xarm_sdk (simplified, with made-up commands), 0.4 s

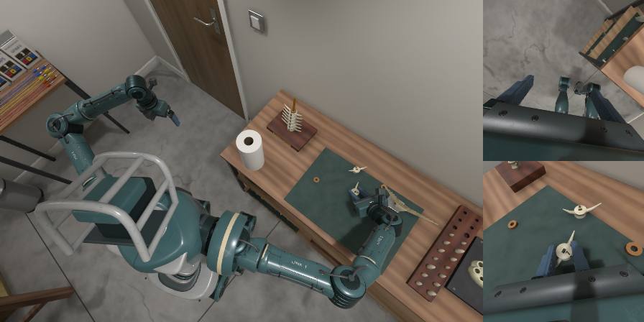R 388 -600 34, 62 42 -66, 57 -82 0, 29. L 418 214 252, 0 0 -100, 0 -100 0, 110. Base. Camera 63 -352 1032, 31 24 -92, 30 -94 -14
right.set_servo_cartesian([387.7, -599.9, 33.6, 179.9, -48.5, 34.5])
right.set_gripper_position(227)
left.set_servo_cartesian([418.2, 214.1, 252.3, 180.0, 0.0, 0.0])
left.set_gripper_position(850)
base.move(0.0, 0.0, 0.0)

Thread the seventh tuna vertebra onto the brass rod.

right.set_servo_cartesian([396.2, -590.4, 71.3, 179.9, -48.5, 31.3])
right.set_gripper_position(183)
